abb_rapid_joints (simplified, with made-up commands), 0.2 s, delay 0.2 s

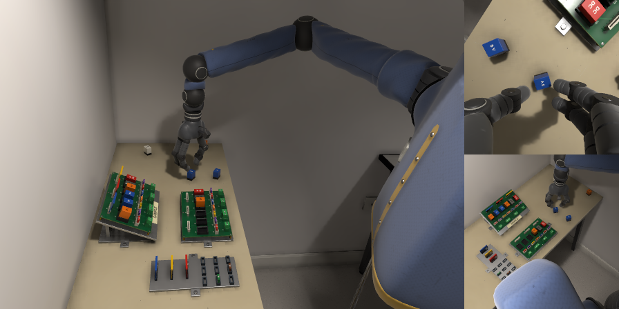R joints 99 47 -112 96 -72 5 75, 799 -342 67, 1 3 -100, 43 90 4, 34, tips 0 -29 176, 15 27 178, -15 27 178. Torso joints 704. Base. Camera 312 746 748, 25 -84 -47, -94 -32 7
MoveAbsJ [99.3,46.7,-112.0,96.0,-72.4,5.1,74.6], v10, fine, tool0;
g_MoveTo 33.8;
Set_thumb [0.0,-29.0,176.4];
Set_index [15.2,27.1,177.9];
Set_middle [-15.2,27.4,178.3];
Set_torso [703.7];
Set_base [0.0,0.0,0.0];

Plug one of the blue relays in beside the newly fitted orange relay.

MoveAbsJ [97.2,46.3,-112.0,95.3,-71.0,3.8,75.2], v80, fine, tool0;
g_MoveTo 33.9;
Set_thumb [0.0,-29.0,176.3];
Set_index [15.2,27.2,177.9];
Set_middle [-15.2,27.6,178.3];
Set_base [-0.1,0.0,0.0];
